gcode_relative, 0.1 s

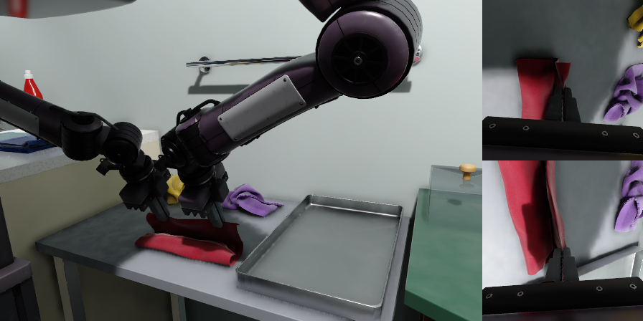R 347 -63 798, 46 0 -89, 89 0 46, 2. L 347 84 789, 45 0 -89, 89 0 45, 2. Base. Camera -257 -432 1104, 86 44 -25, 44 -90 -4

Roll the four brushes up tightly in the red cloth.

T1 G91 G1 X-6.2 Y-0.8 Z-2.2 A0.1 B-2.1 C0.0 S4.9
T2 G91 G1 X-6.3 Y0.7 Z-2.2 A-0.1 B-2.0 C0.0 S5.0
